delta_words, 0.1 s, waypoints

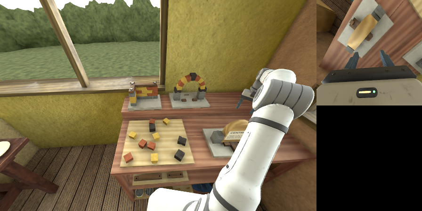R 554 471 536, -4 100 -3, -75 -1 67, 65. Base. Head 8 39. Camera 753, 0 63 77, 100 0 0

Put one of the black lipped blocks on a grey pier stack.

R left 54 down 4 near 2 ccw 14 tipright 1 B500500500 E502500
